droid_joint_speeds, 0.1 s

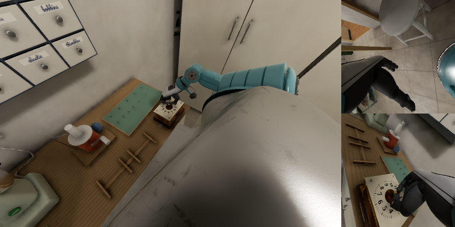R joints -28 47 27 123 70 -62 -26, 333 -384 865, 0 3 -100, 86 51 1, 2, tips 18 34 106, 18 57 108, 6 45 63. L joints -17 36 -35 101 7 -83 80, 103 306 611, -63 -10 -77, -52 -68 51, 96, tips 15 12 123, 21 -106 124, 4 -106 125. Torso joints 321. Base. Camera 103 -59 1364, 31 -46 -83, -83 -56 0

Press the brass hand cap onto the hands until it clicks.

[0.00, -0.01, -0.03, -0.02, -0.01, 0.02, -0.02, 1.00, 0.000, 0.000, 0.000, 0.000, 0.000, 0.000, 0.000, 0.000, 0.000, 0.00, 0.00, 0.00, 0.00, 0.00, 0.00, 0.00, 0.00, 0.000, 0.000, 0.000, 0.000, 0.000, 0.000, 0.000, 0.000, 0.000, 0.000, 0.000, 0.000, 0.00]
